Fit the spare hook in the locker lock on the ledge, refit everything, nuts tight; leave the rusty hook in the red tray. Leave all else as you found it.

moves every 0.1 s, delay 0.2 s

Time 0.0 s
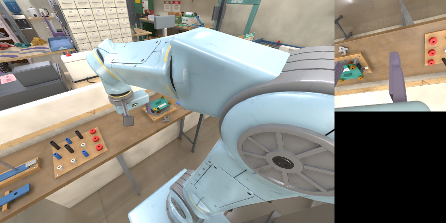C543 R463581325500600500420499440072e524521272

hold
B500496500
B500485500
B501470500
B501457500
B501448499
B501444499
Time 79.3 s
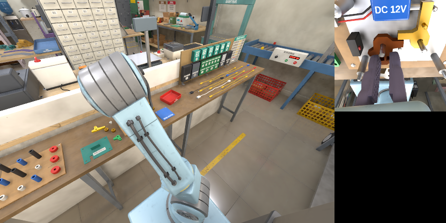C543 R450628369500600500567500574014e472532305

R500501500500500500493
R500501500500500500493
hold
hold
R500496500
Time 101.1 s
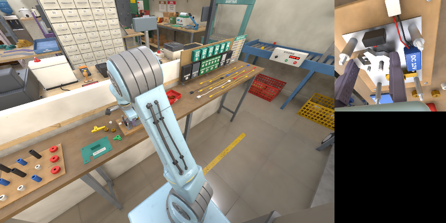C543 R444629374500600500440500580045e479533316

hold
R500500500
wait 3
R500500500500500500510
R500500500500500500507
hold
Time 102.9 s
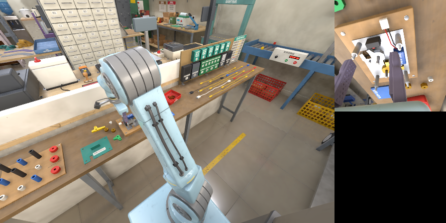C543 R428619372500600500442500582052e474534314

R442517493500503500500
R446518494501503500500
R457517495
R468515496500501501500
R483509498
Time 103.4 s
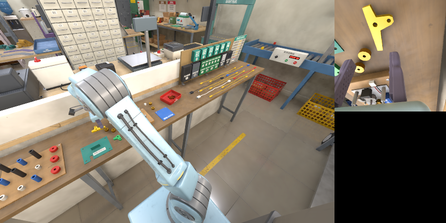C543 R397628368501600500446500584052e454548317

R494504500
hold
hold
R500508500500500500491
R501515499
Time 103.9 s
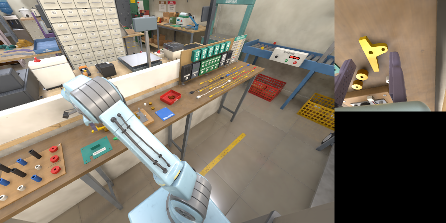C543 R394630368500600500447500585052e451551317

R501515499
R501509498
hold
hold
hold
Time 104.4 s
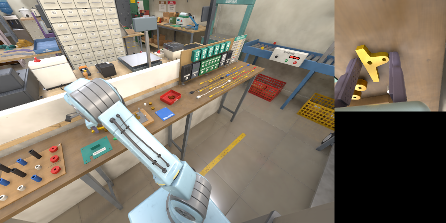C543 R394636367500600500447500585043e450552318

R500500500500500500460
R500500500500500500460
R500500500500500500460
R500500500500500500465
hold
hold
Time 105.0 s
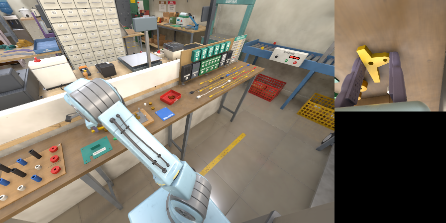C543 R394636367500600500447500585035e450552318

R501494500
R503482500
R513472503
R529470509
R544471514
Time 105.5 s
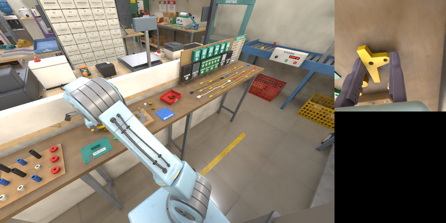C543 R396631367500600500447500585035e453549317

R550477515
R553482516
R554486517500499500500
R554489517
R556492517
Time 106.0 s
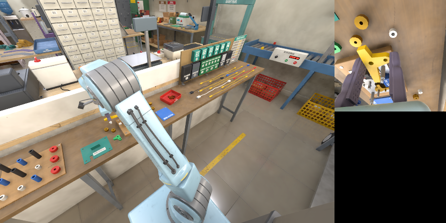C543 R420618375499600500446500584035e470537316

R551498515
R546505514500500499500
R532512510
R516516505
R506514502
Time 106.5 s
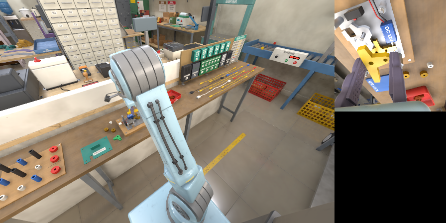C543 R449618384500600500446499584035e482532318

hold
hold
R499500500
hold
hold
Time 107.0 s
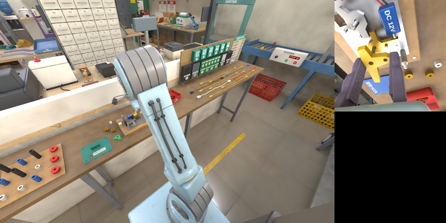C543 R450622385500600500446500584035e481533319

hold
R500501499
hold
R500502499
R500504500
R500505500
R500505500
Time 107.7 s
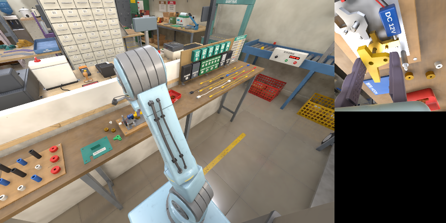C543 R450623384500600500446500584035e481533319

R500505500
R500505500
R500505500
R500504500
R500504500
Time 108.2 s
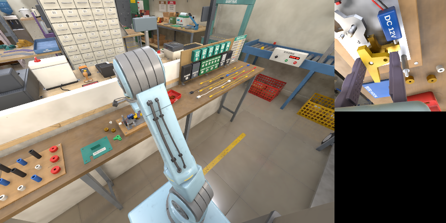C543 R450626384500600500446500584035e480534320

R500505500
R500505500
R500504500
R500503500
hold
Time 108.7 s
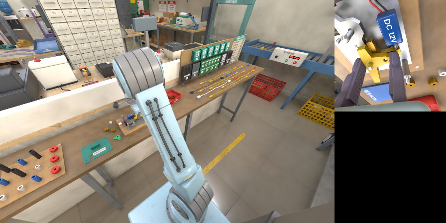C543 R450628384500600500446500584035e479534321

hold
R500500500
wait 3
R500500500500500500510
R500500500500500500508
hold
hold
R500496500
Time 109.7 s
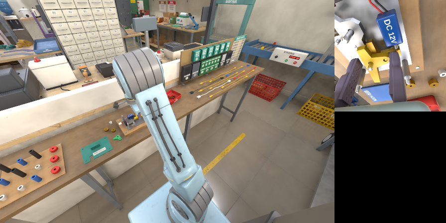C543 R450628384500600500446500584043e479534321

R499484500
R495476494
R486480478500499500500
R476489463500497500500
R470498452500496500500
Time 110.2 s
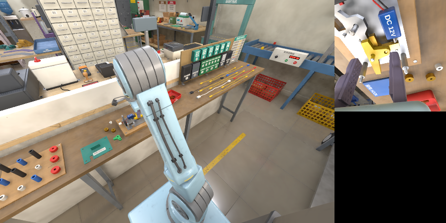C543 R449621382500600501446499584043e481532316

R469507450500496500500
R471515454500496500500
R475520461499497500500
R484523475499498500500
R492520487
